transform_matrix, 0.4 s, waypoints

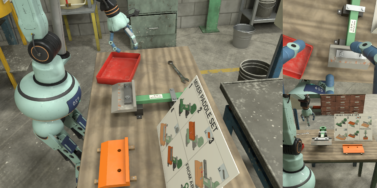R 363 57 284, 32 8 -94, -7 -99 -10, 87, tips 0 -57 147, 42 24 147, -42 24 147. Base. Camera 683 -880 783, -22 75 -62, 97 24 -4
matrix: 0.945 -0.072 0.318 0.363 -0.101 -0.992 0.076 0.057 0.310 -0.104 -0.945 0.284; gripper: 0.087; thumb: 0.000 -0.057 0.147; index: 0.042 0.024 0.147; middle: -0.042 0.024 0.147
base: 0.000 0.000 0.000

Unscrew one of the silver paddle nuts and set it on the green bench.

matrix: 0.833 -0.548 0.077 0.365 -0.551 -0.835 0.012 -0.002 0.058 -0.053 -0.997 0.201; gripper: 0.054; thumb: 0.000 -0.042 0.147; index: 0.025 0.015 0.147; middle: -0.025 0.015 0.147
